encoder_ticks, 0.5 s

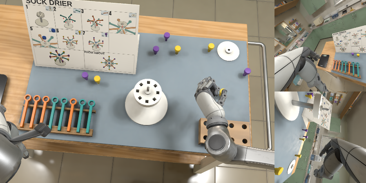R joints -40 77 -12 127 -40 -69 55, 374 -618 199, 22 -89 -39, 97 15 20, 30, tips 13 18 134, 16 83 135, 7 47 80, -11 43 71. L joints 107 38 -65 96 -104 96 -101, 559 -51 482, 0 0 -100, -100 0 0, 104, tips 9 10 133, 25 -112 135, 6 -113 135, -11 -113 131. Torso joints 850. Base. Camera 258 -165 1165, 27 -23 -94, -64 -77 1
1596,2929,1909,3488,1589,1258,2678,30,13,18,134,16,83,135,7,47,80,-11,43,71,3262,2477,1312,3135,863,3136,899,104,9,10,133,25,-112,135,6,-113,135,-11,-113,131,850,0,0,2048

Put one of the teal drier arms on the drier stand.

1358,2961,1881,3457,1206,1403,2889,30,13,19,134,16,83,135,7,47,81,-11,43,71,3262,2476,1312,3132,862,3135,897,104,9,10,133,25,-112,135,6,-113,135,-11,-113,131,850,0,0,2048
